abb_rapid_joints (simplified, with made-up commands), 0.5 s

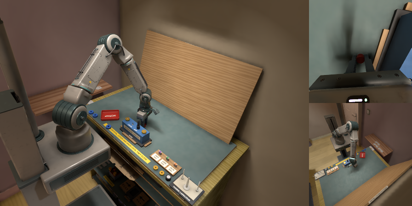R joints -26 50 -29 115 54 28 29, 509 20 842, 1 1 -100, -96 -29 -1, 23. Torso joints 594. Base. Camera -179 -739 1700, 59 58 -56, 73 -68 7
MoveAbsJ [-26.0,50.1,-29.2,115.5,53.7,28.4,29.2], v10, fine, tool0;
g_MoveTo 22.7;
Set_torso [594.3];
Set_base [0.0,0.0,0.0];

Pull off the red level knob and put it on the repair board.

g_MoveTo 37.7;
Set_base [-0.1,0.0,0.0];
